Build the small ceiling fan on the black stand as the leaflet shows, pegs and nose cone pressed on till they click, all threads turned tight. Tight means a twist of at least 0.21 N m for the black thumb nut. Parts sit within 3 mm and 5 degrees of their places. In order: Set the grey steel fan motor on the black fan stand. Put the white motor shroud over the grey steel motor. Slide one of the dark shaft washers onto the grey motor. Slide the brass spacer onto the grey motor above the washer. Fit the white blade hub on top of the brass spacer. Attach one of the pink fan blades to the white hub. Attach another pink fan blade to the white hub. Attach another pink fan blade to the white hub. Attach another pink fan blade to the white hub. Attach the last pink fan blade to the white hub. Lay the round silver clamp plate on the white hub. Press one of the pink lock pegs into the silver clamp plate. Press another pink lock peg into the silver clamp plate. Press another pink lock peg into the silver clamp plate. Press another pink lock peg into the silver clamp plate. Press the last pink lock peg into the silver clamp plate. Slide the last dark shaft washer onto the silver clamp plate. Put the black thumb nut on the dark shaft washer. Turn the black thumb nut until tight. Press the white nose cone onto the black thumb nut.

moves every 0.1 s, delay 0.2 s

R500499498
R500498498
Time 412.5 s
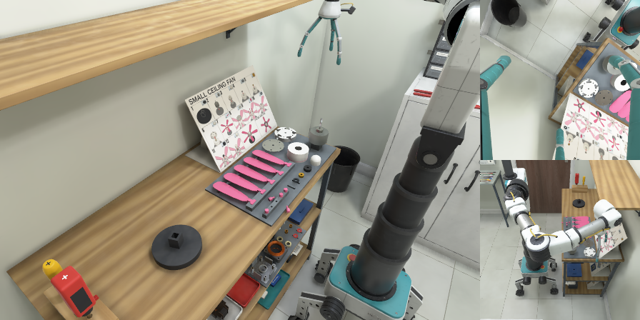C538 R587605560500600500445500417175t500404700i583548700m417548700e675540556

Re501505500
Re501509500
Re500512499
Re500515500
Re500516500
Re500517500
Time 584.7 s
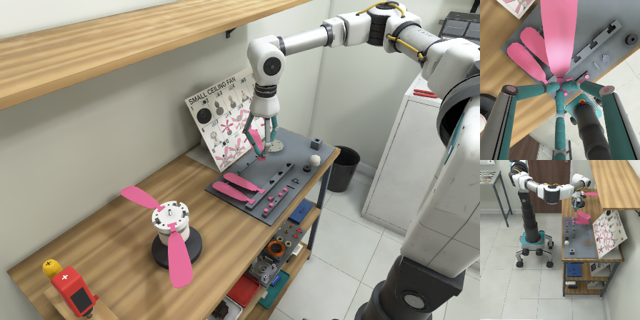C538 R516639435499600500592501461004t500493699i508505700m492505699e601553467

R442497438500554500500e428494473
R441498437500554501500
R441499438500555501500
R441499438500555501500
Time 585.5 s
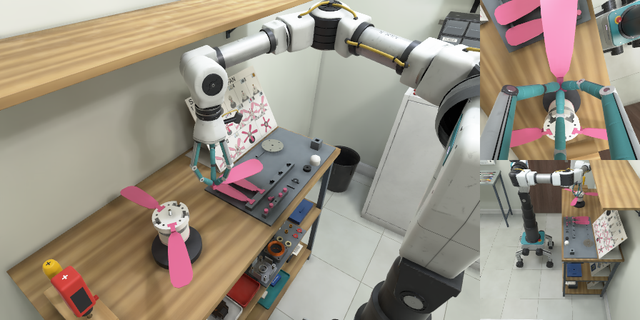C538 R481636398500600501498501400004t500493699i508505700m492505699e557549447

R465511462500533501500
R480517477500520501500
R492515490
hold
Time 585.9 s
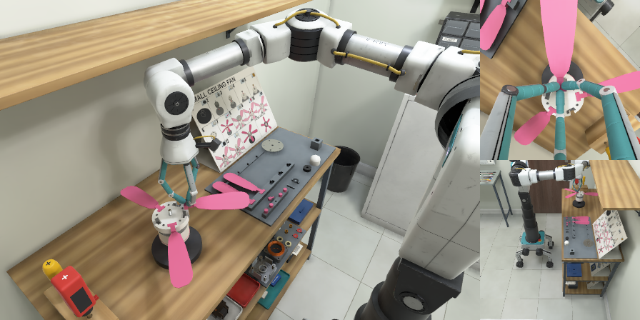C538 R466639382500600501454501411004t500493699i508505700m492505699e540550431

R500503499
hold
hold
hold
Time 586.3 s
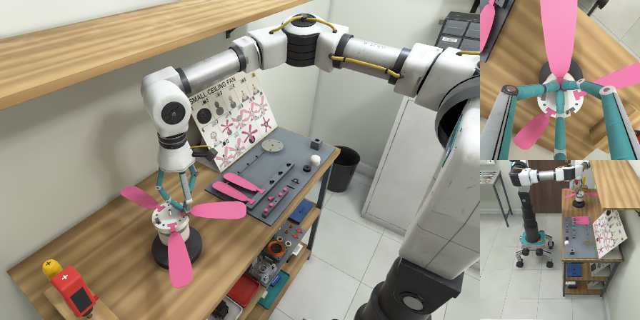C538 R465642381499600501449501414004t500493699i508505700m492505699e538553429

hold
R500499498501500499500
R499500497502500498500
R499501497
R499502498502500499500
R500503498
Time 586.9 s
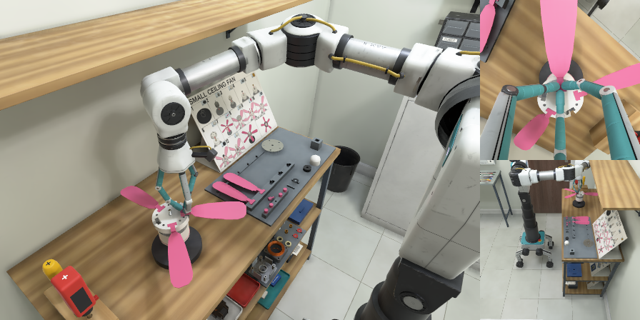C538 R465642381499600502449501414004t500493699i508505700m492505699e538553428

R500504499
R501505499
R501506499
R501507499
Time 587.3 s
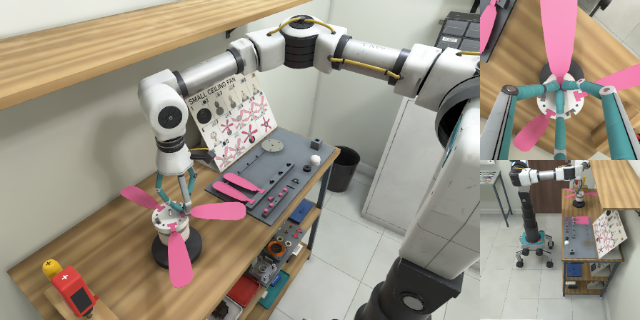C538 R465643380500600503449503414004t500493699i508505700m492505699e537553427

R501507499
R501506499
hold
hold
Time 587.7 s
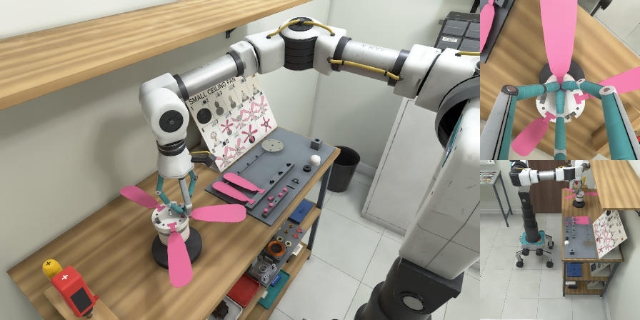C538 R465646381500600504449503414004t500493699i508505700m492505699e537554427

R500500498
hold
hold
hold
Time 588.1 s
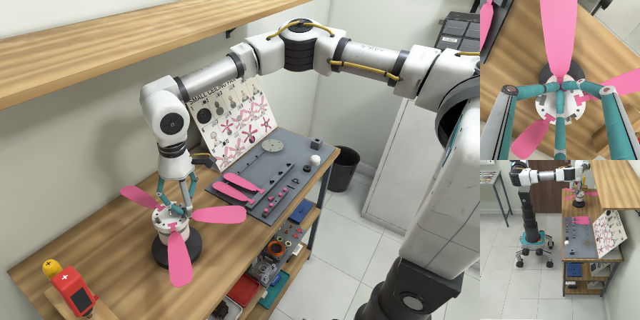C538 R465647381500600504449503414004t500493699i508505700m492505699e537555427

R500499499t500514495i482490492
R500499499500499500500t500510496i486492494m514492494
Rt500501498i495497497m504497497
R500498499500500500500t500494500i503502499m496502500
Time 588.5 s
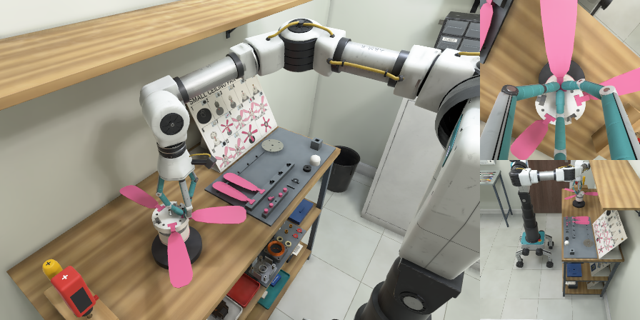C538 R465647380500600503449503414004t500493699i508505700m492505699e537555427

R501491499t500493501i505503500m495503501
R504484502t500493501i506504501m494504501
R515481513500497500500t500497501i503502501m497502501
R528484527500494500500m499500500
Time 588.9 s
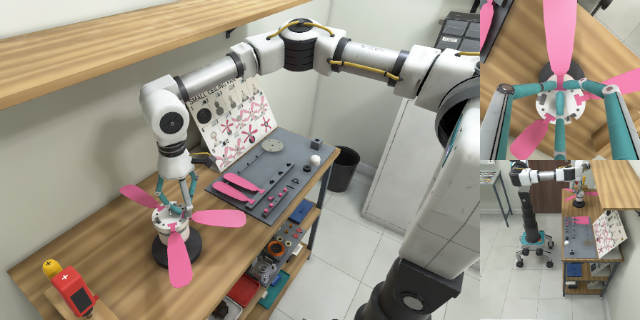C538 R465645381500600503450503414016t500485699i513507699m488507700e537554427

R541490542500491500500t500501500e539488543
R550494551499490499500e549490549
R556498556499488499500
R557499556499488499500
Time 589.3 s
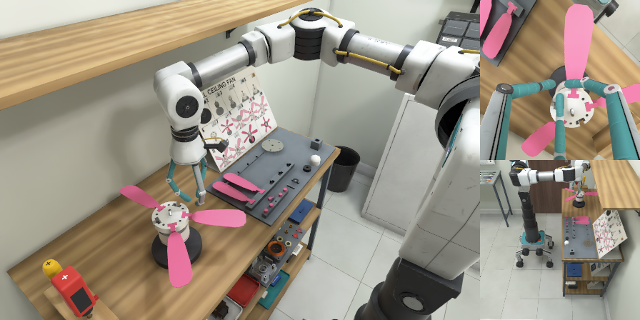C538 R475641392500600503456503410018t500485700i514508700m487507700e548550439

R557501556499487499500
R556505554499488499500
R553518549499487499500
R550533543499488499500
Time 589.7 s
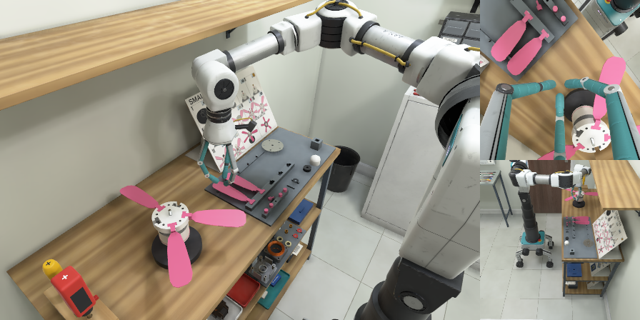C538 R491641408500600502468502405018t500485700i514508700m487507700e562549451

R547547536499488499500
R544555533499488500500e543526517
R541556530500490500500e540523514
R537553528500492500500
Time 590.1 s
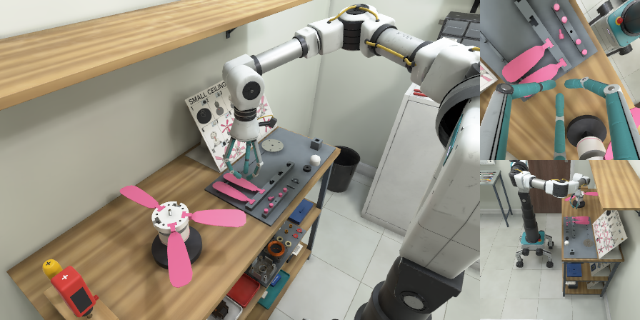C538 R506652423500600500480500402018t500485700i514508700m487507700e580554461

R530544523
R522533518
R513519510
hold
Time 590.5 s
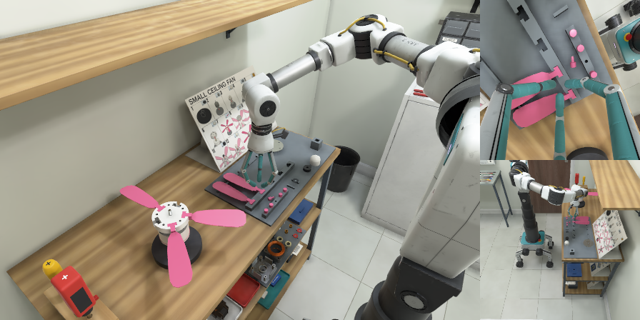C538 R517668432500600500489500401018t500485700i514508700m487507700e591561465

hold
hold
R500499499
hold
R500499499
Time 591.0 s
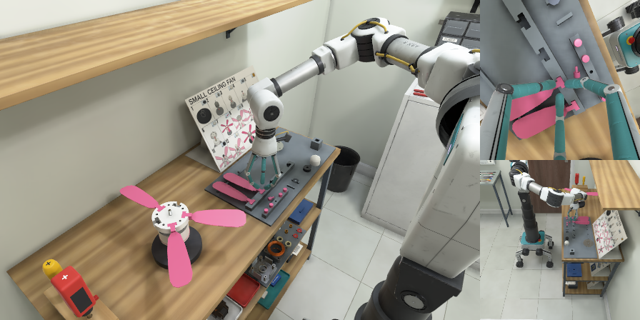C538 R520672434500600500489500401018t500485700i514508700m487507700e594563466

R500504499
R500509499500501500500
R500514499
R500514499
R500511498
hold
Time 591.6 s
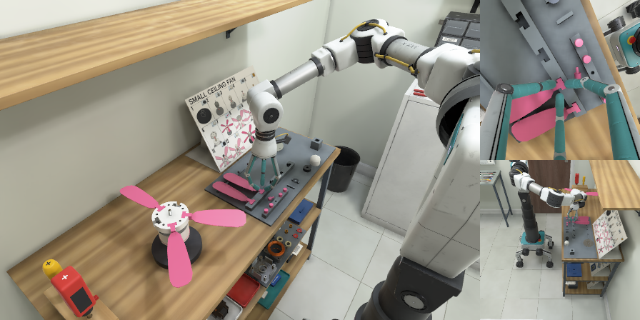C538 R520674434500600500489500401018t500485700i514508700m487507700e594564466

hold
hold
Rt500503500i497498500m503499500
Rt500505500i495497500m505498500
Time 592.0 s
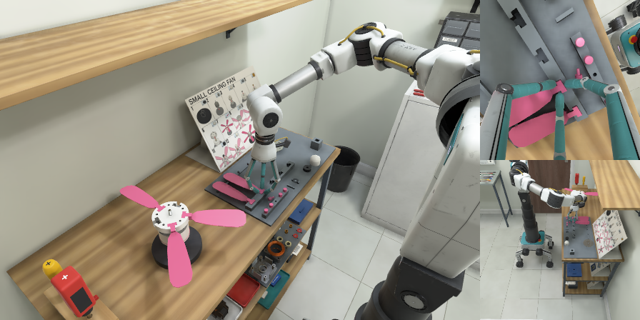C538 R520677434500600500488500401017t500485700i514508700m487507700e593566466

Rt500505500
Rt500505500i495497500m504497500
Rt500501500i499500500m505497500
Rt500502499i498499499m502499499
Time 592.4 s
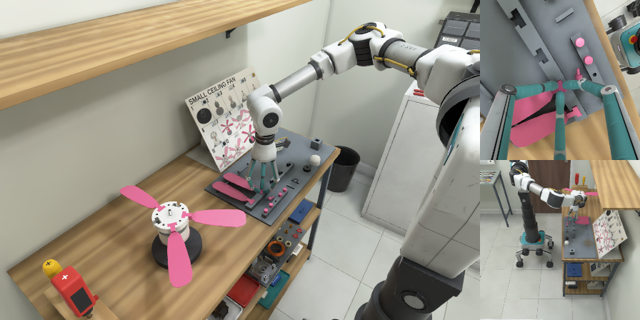C538 R520677434500600500488500401009t500490700i510506700m491506700e593566466

Rt500506498i492495497m507496497
Rt500508497i490494496m509495496
Rt500508497i489494496m511494495
Rt500510497i488493496m512493495
Rt500511496i487492495m514492494
Rt500512496i486492494m515492494
Rt500513495i484491493m516491493
Rt500514495i483490493m518490492
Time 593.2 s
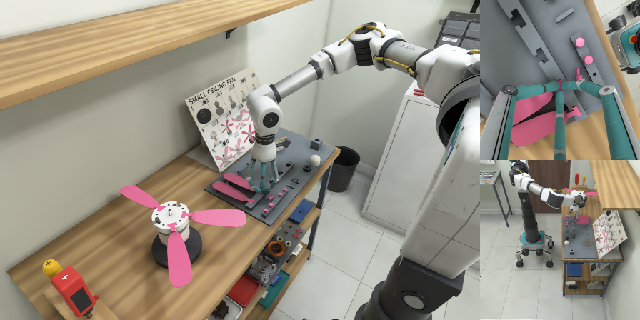C538 R519677434500600500488500401004t500492699i508504699m492504699e593566466

hold
R501499499
R501495499
R501491499
R500484498
R500477498
R500465498
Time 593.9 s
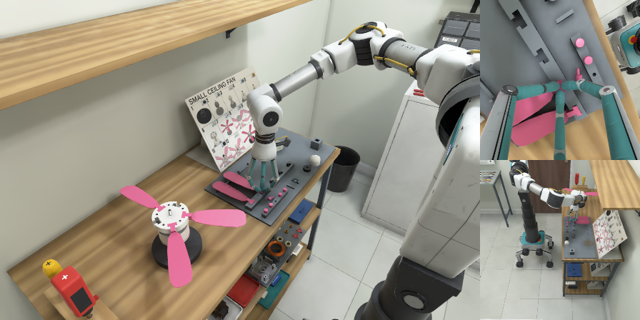C538 R520675434500600500488500401004t500492699i508504699m492505700e594565466

R500452499e510478502
R500437499e512471502
R500426498e514466501
R497423495500498500500
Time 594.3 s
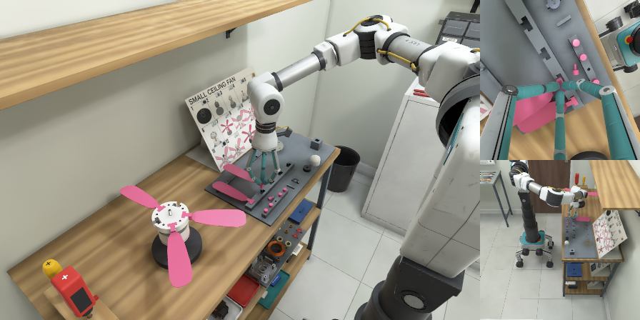C538 R519662434500600500488500401004t500492699i508505699m492505700e596559467

R491428490500495499500
R475447478500487499500
R458468465500479499500
R444486453500472499500
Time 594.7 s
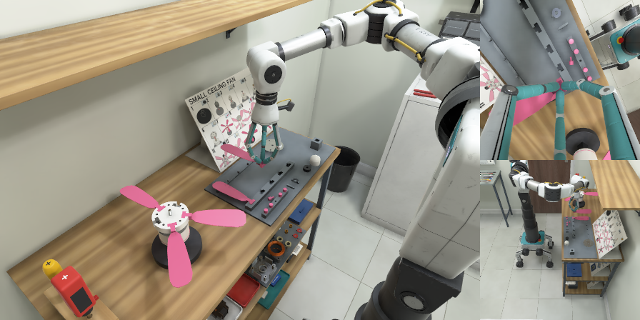C538 R518642433500600500491500400004t500492699i508505699m492505700e599551466

R436495448500469500500e429500476
R434498445499468500500e429501471
R434498445499467501500
R435500445500467501500
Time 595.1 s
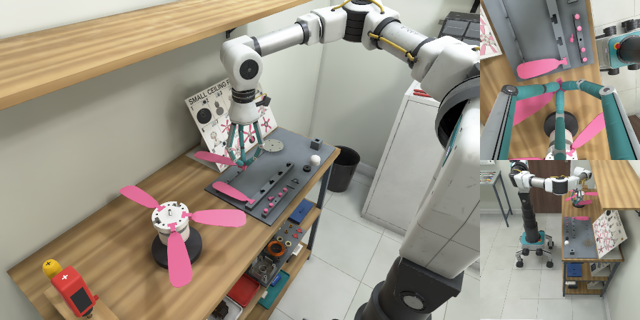C538 R501637419501600500520500402004t500492699i508505699m492505700e581548461

R434499446500467501500
R434499446500467501500
R435499445499467501500
R435499445499467501500
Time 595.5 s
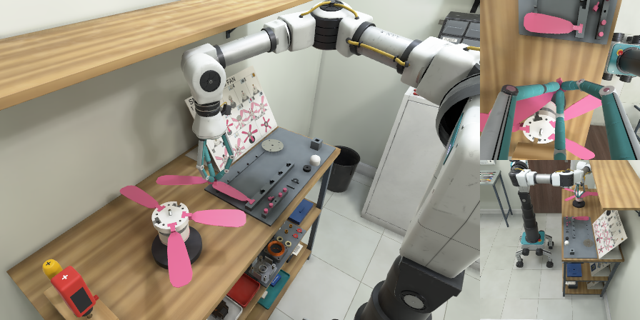C538 R480637402501600500554499416004t500492699i508505699m492505700e558549448

R436500446500467501500
R439501449500469501500
R446504454500472501500
R462511467500481501500
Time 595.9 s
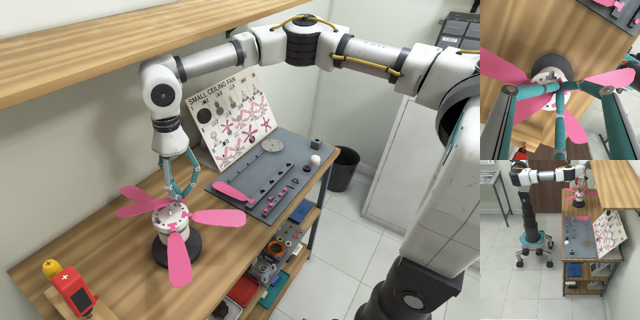C538 R460637385502600499580498440004t500492699i508505699m492505700e539553430

R478517481500489501500
R491515492
R498509498
R500502499500499502500
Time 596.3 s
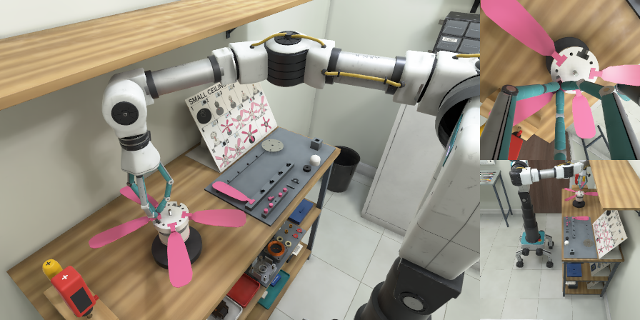C538 R448641375502600499591497458004t500492699i508505699m492505700e528557412

hold
hold
hold
hold
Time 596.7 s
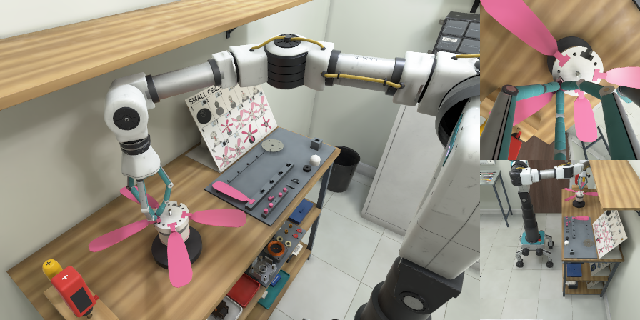C538 R447642375501600499591499459004t500492699i508505699m492505700e528559411

R500499499500500499500
R500499499500500498500
R500501499
R500502499
R500504499
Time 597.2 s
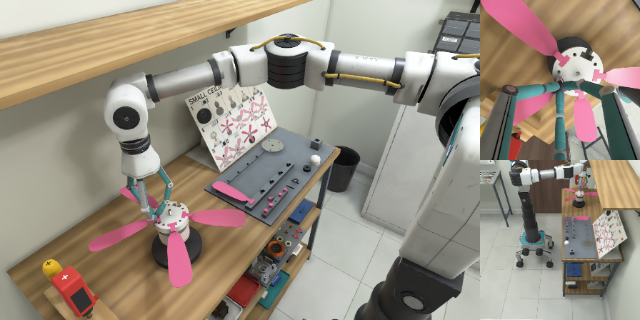C538 R447642375502600499591498459004t500492699i508505699m492505700e528559411

R500504499
R500505499
R500506499
R501506499
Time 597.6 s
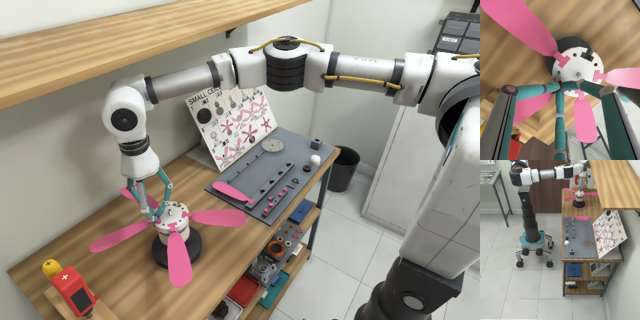C538 R447643375503600499591497459004t500492699i508505699m492505700e527560410

R501507499
R501506499
hold
hold
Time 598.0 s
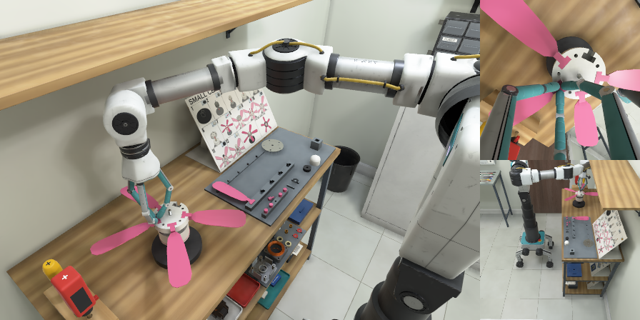C538 R447646375503600499591497459004t500492699i508505699m492505700e527561410

hold
hold
Rt500512495i484491493m516490493
R500499498500499499500t500506497i491495495m509494495
R500499498500500499500t500497500i500500499m500500499
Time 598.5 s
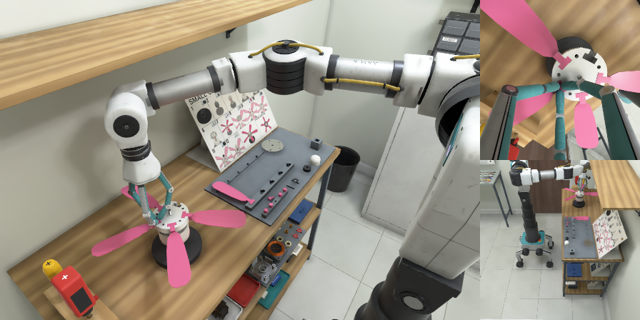C538 R447647375503600499591497459004t500492699i508505699m492505700e527562410

R500497498t500493500i505503500m495503500
R501491499t500492501i506503501
R504484501t500496501
R516482510500495501500
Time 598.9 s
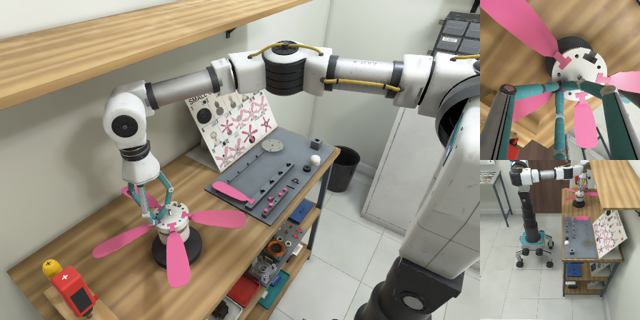C538 R447647375504600499591496459012t500487699i510506699m489506699e527562409

R531484520500490501500
R546489532500485501500
R557494540500482501500
R564496544500480500500
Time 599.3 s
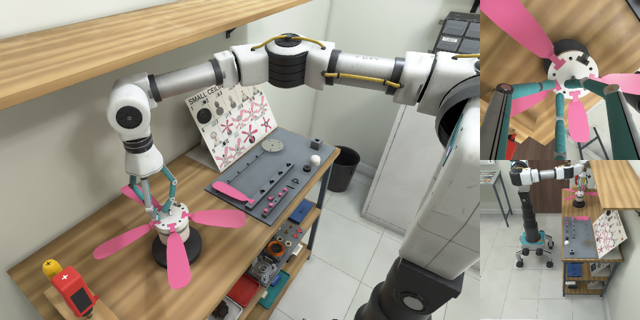C538 R451642378503600499593497463017t500485700i513507699m487507699e530558415

R567498545500479500500e554491562
R567499545500478500500e556490557
R567499544500478500500e560493553
R566499544500478500500e562496547
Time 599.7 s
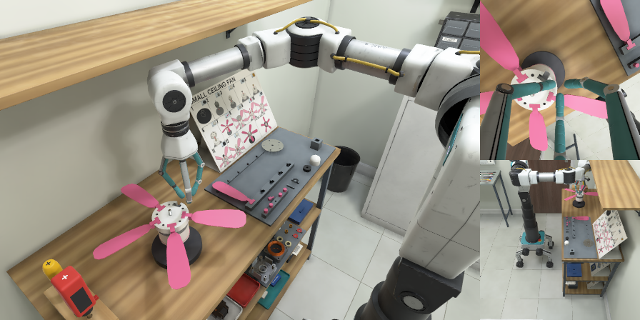C538 R469641392501600500599499483017t500485700i513507699m487507699e544555436

R565501543500479500500e562499541
R558511539500479500500
R549525532500479499500
R536545523500479499500
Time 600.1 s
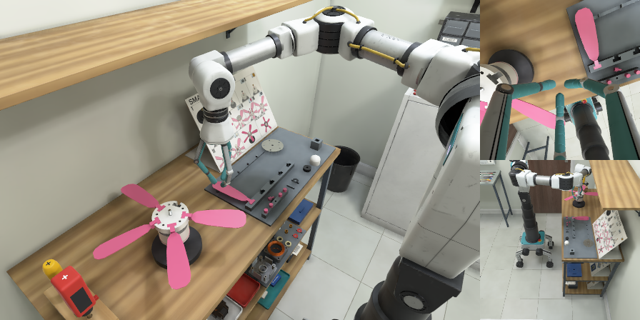C538 R492641409500600500600500510017t500485700i513507699m487507699e569553456

R525559516500479500500
R521564513500483500500
R522560514500488500500
R521547513501493500500
